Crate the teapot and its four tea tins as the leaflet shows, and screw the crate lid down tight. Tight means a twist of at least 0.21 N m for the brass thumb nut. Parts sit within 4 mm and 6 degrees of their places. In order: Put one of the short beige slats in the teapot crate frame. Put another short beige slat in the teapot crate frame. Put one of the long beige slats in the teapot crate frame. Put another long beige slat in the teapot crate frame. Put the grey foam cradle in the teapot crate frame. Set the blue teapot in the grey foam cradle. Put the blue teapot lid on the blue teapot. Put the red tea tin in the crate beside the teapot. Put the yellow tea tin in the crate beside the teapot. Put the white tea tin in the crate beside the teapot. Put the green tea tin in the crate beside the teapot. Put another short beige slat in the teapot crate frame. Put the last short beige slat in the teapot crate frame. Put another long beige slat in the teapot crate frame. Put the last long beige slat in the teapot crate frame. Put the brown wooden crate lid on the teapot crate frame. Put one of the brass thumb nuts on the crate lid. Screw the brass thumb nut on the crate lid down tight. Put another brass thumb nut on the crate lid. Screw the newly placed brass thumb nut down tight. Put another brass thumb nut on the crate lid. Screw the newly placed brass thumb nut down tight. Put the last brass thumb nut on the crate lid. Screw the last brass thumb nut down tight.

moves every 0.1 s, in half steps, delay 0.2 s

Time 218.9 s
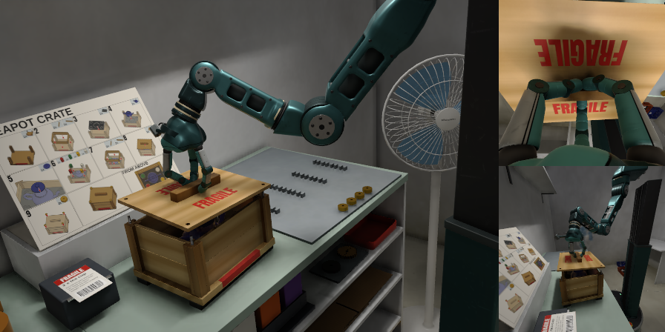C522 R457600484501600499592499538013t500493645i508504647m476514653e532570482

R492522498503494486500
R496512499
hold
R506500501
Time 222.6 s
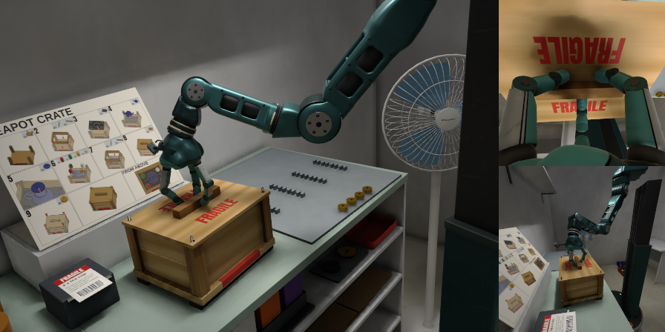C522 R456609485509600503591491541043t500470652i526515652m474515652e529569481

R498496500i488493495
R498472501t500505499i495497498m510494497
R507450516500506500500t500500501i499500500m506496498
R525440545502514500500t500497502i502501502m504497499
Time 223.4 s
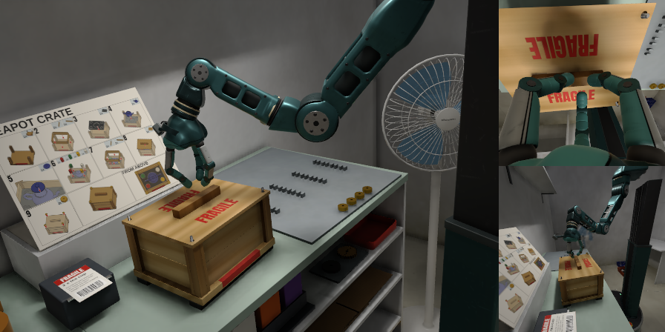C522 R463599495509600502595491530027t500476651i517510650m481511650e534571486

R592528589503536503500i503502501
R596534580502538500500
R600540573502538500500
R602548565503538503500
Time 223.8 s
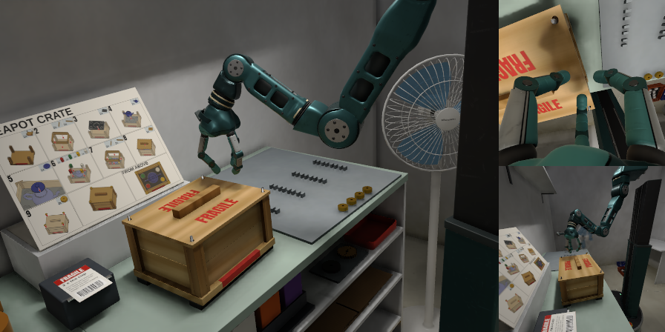C522 R481604515506600501600494503042t500471652i525515652m475515652e549579490

R606552555503538503500
R610552548501540502500
R612550538501540502500
R614552529501542502500
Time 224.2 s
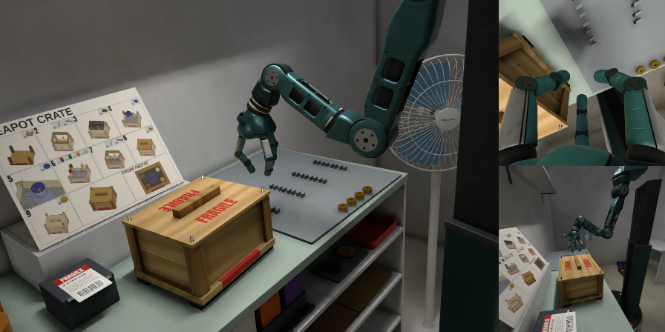C522 R503614528505600501597496475042t500471652i525515653m475515652e567585486

R617552517501544502500
R618552507501544502500
R615550498501544502500
R609550488501544502500
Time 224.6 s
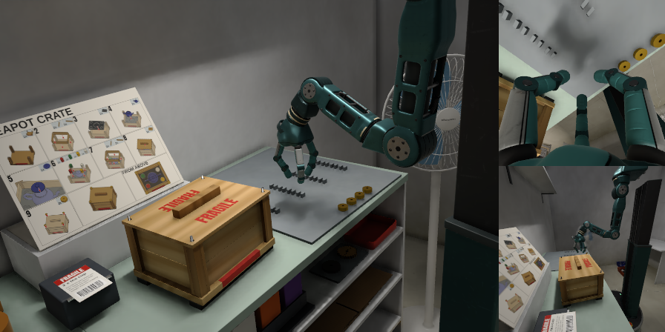C522 R528624533502600500584498446042t500471652i525515653m475515652e582587473

R588548483502536500500
R555544486500522500500
R524534493500510498500
R506518499
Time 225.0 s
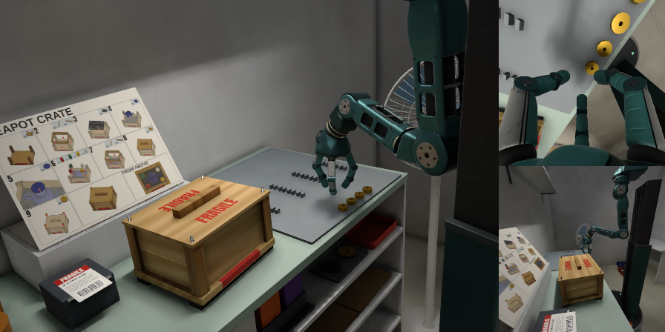C522 R548634531500600500566500425042t500471652i525515653m475515652e589585458

hold
R500500500500500500500
hold
R502510499t500502499i497498499m503498499
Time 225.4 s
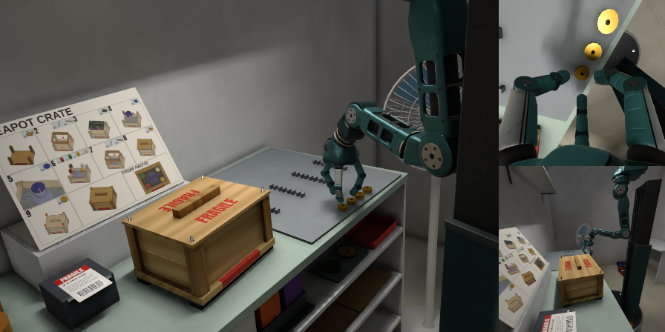C522 R550638530500600500564500423042t500471652i525515653m475515652e589585457

R500530500t500506498i492495497m507496497
R500544500t500502499i497498499m503499499
R500546500t500499501i502501501m498501501
R502536500
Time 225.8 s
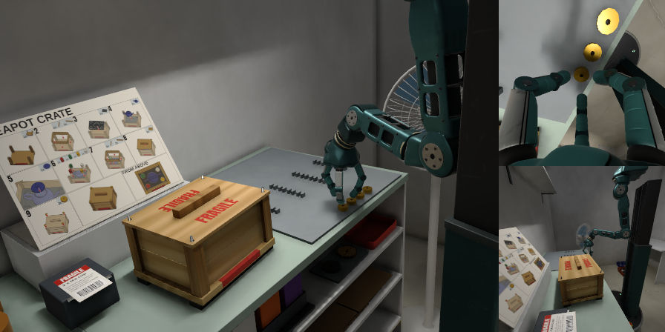C522 R550642530500600500564500423033t500474651i521512651m479512651e589585457

R502518500502502500500
hold
R500500498500500500500
hold
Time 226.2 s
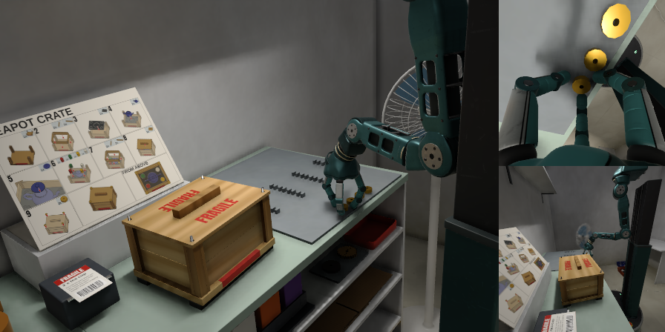C522 R550648530500600500563500423039t500472652i524514652m476514652e590585457

hold
hold
hold
R498500501
hold
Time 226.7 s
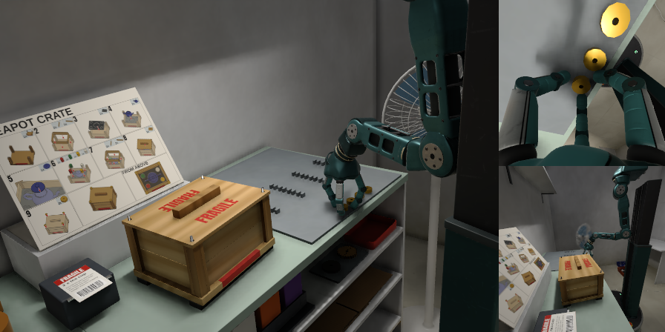C522 R550648530500600500564500423040t500472652i524514652m476514652e590585457

hold
hold
Rt500506500i495497500m504497500
Rt500511500i490494500m509495500
Rt500512500i489494500m510494500
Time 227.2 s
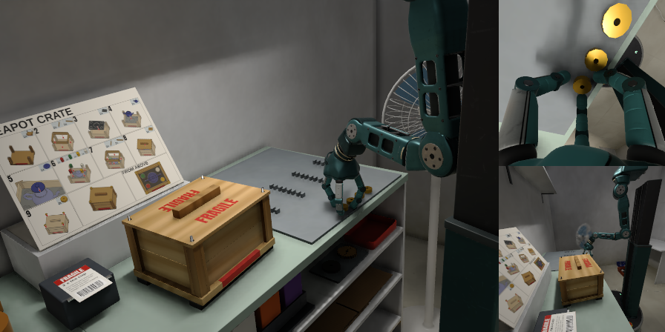C522 R550648530500600500564500423038t500473653i524514653m476514652e589585457

Rt500503498i495497498m504497498
Rt500511494i485491491m515491491
Rt500522487i473484480m527484481
Rt500527484i467481474m533481475
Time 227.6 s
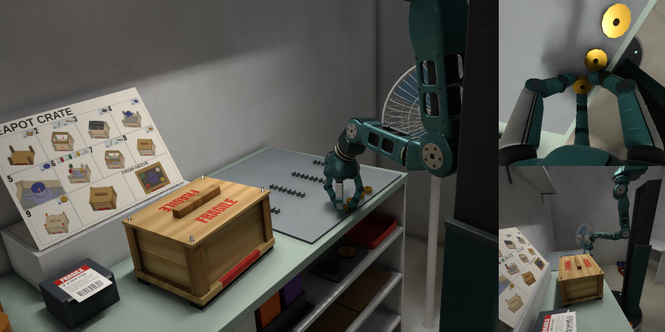C522 R550648530500600500564500423023t500480652i517510652m482510652e589585457

Ri468482475
Ri469482476m533481475
hold
R500486500t500524486
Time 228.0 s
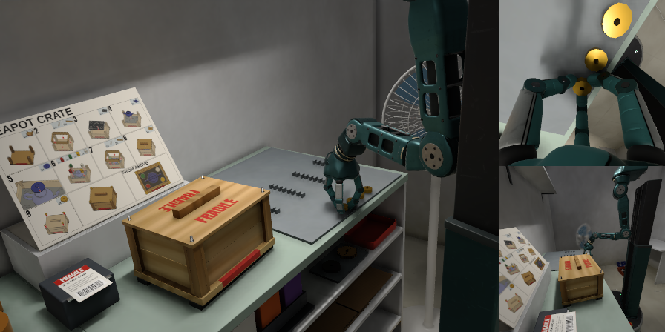C522 R550648530500600500564500423020t500483651i515509651m482510651e589585457

R498464500
R481446502500490500500
R452436503500472500500
R430436502500460500500
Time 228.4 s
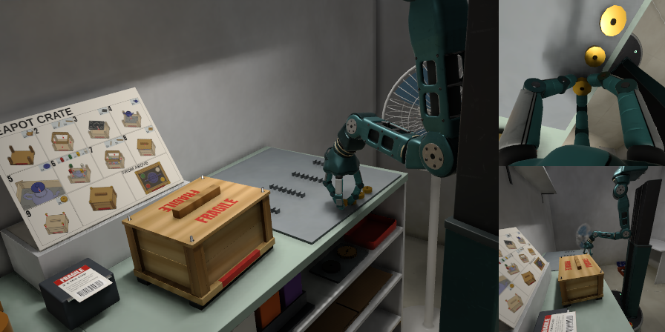C522 R549642530500600500566500424020t500483651i515509651m482510651e590585458

R420444500500454500500
R417450495498452500500
R416450489498454500500
R418450483500454502500
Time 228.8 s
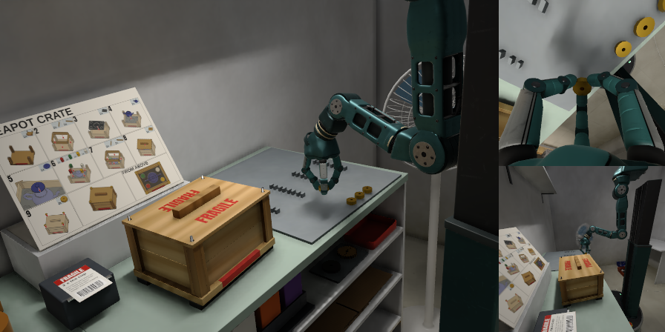C522 R533630530500600500586500449020t500483651i515509651m482510651e585586468

R419450477500454502500
R418450471500452502500
R419450467498454501500i469483477m533481474
R420450463498454500500
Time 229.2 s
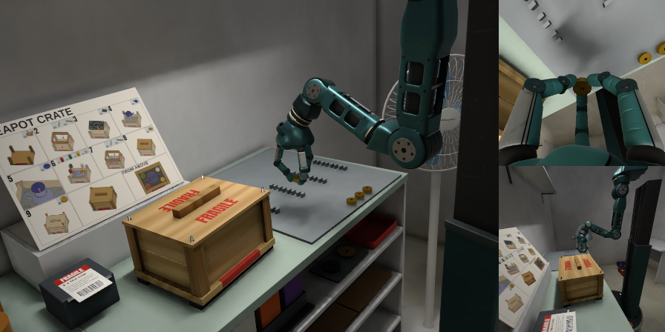C522 R516619525500600501598500480020t500483651i515509651m482510651e577586479

R422450457498454500500
R423452451500454502500
R428454446500454502500
R432458441498454500500
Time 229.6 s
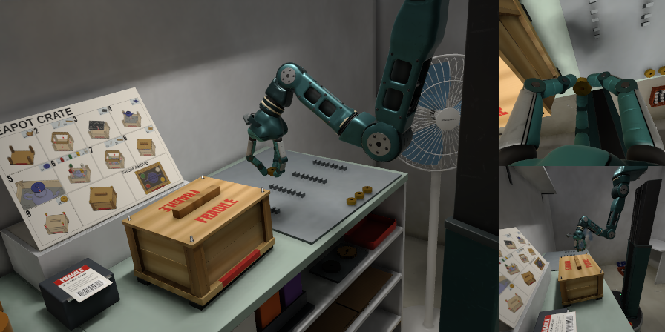C522 R499609517500600501599500514020t500483651i515509651m483510651e564584486

R432462437498454500500i469484477
R433470433498454500500i469484477
R436478430500452502500i469484477
R441484425500452502500i469484477
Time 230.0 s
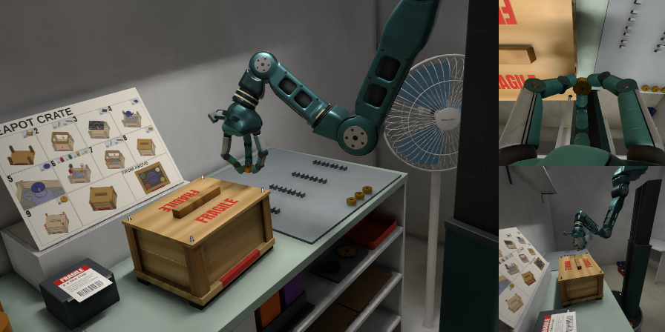C522 R483600502500600500586499550020t500483651i515509651m483510651e550579488

R447488420498454501500i469484477
R450490416498454500500i469484477
R452490415500454500500i469484477
R455490411500454502500i469484477
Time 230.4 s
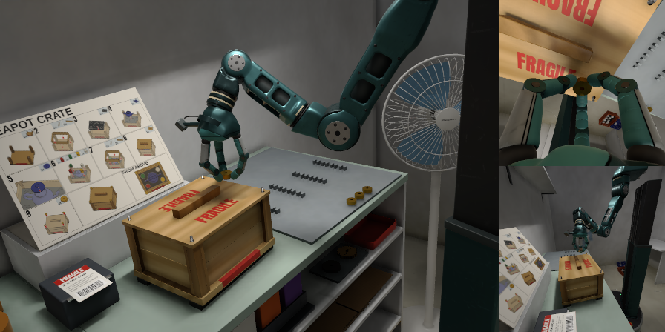C522 R473598487500600500567500574020t500483651i515509651m483510651e539575485

R460492408498454501500i469484477
R466492406498454500500i469484477
R471490403500454500500i469484477m533480474
R474490400500454502500i469484477
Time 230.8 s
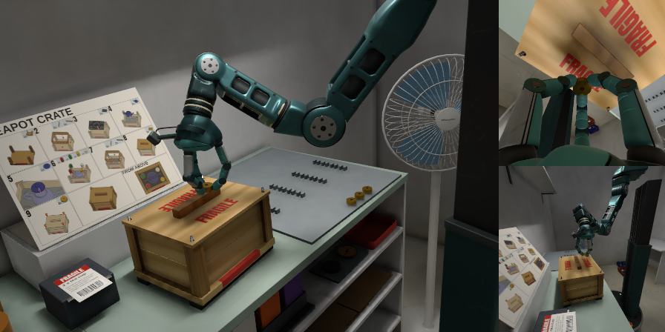C522 R464597468500600500539500592020t500483651i515509651m483510651e529569478

R478492398500454502500i469484477
R485502416498462500500i469484477
R492514445498476500500i469484477
R498518473498488500500i469484477
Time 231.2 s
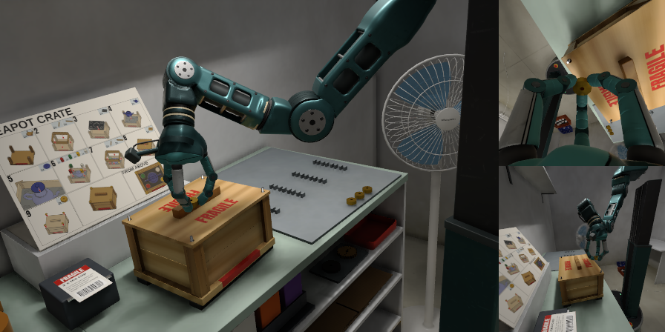C522 R459596446500600500506500600020t500483651i516509651m483510651e522562469

R500510492i469485477
Ri469485477
Ri468485477
Ri469485477
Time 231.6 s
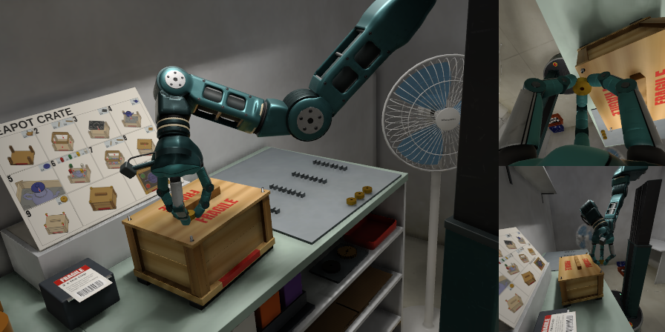C522 R459598444500600500502500600020t500483651i515509651m483510651e521562468

R500512500t499524486i469485477
R498534500t499524486i468485477
R498542500t499524486i468485477
R498534500t499524486i468485477
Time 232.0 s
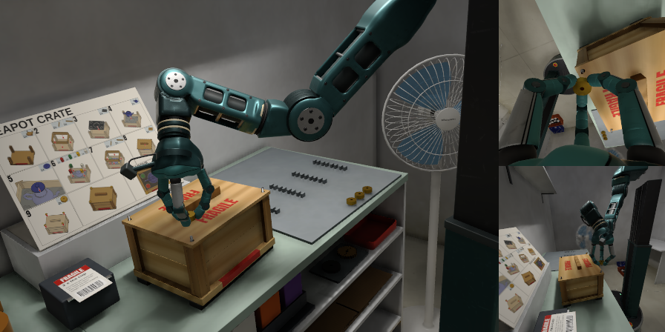C522 R459601444500600500502500600020t500483651i515509651m483510651e522562468

R498522500t499524486i468485477m534480473
R500512500t499524486i468485478
R500506500t499524486i468485478
Rt499524486i468485478
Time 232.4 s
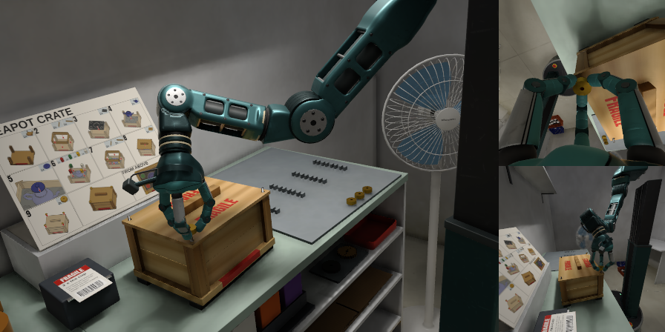C522 R458607444500600500502500600020t500483651i515509651m483510651e523563468

R502500500t499524486i468485477
R502500500t499524486i468485477
R502502500t499524486i468485478
R500506500t499524486i468485478
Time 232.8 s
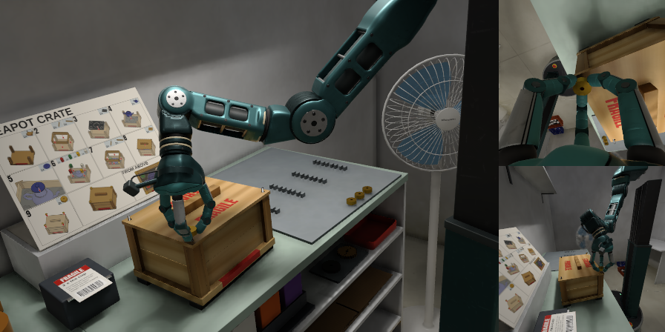C522 R459607444500600500502500600020t500483651i515509651m483510651e523563468

R500510500t499524486i468485478
R500508500t499524486i468485478
R500504500502514500500t499524486i468486478
R500502502501542502500i468486478
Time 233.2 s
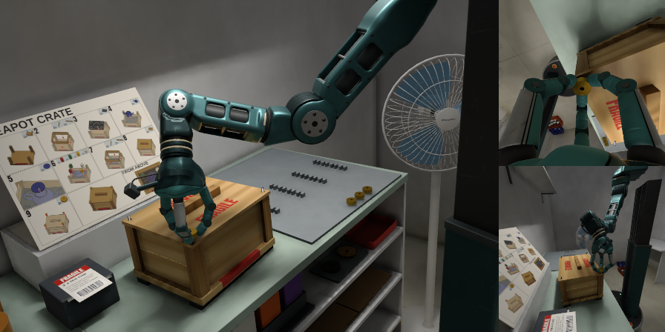C522 R459609443500600500502500600020t500483651i515509651m483510651e524564468

R500500502500562502500i468486478
R498498501500568502500t499524486i468486478
R498498501500568500500i468486478
R499498504500568502500t499524486i468486478m534480472
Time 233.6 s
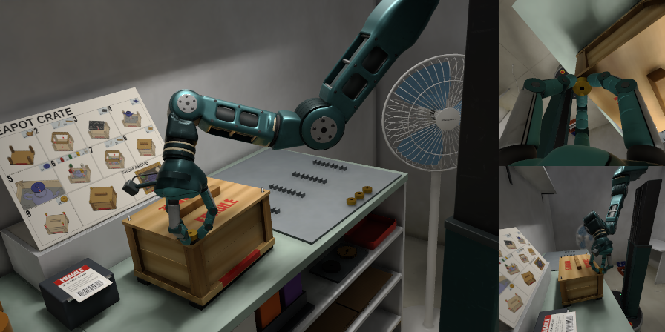C522 R459609444500600500539500592020t500483651i515509651m483510651e529568467

R499498504500568502500t499524486i468486478m534480472
R500498502500568502500t499524486i469486478m534480473
R500498502500554502500t499524486i469486478m533480473
R498498501500526500500t499523486i468486478m534480473
